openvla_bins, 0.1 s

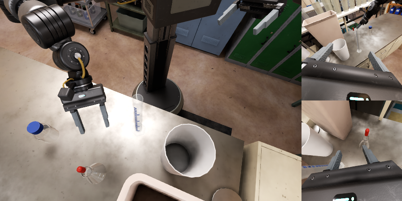R -173 78 478, 17 92 35, -95 24 -19, 64. L 259 -226 460, -72 69 2, -51 -54 67, 110. Camera 753, 6 -45 -89

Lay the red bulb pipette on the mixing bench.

119 144 128 124 135 144 148 128 128 128 128 128 128 255
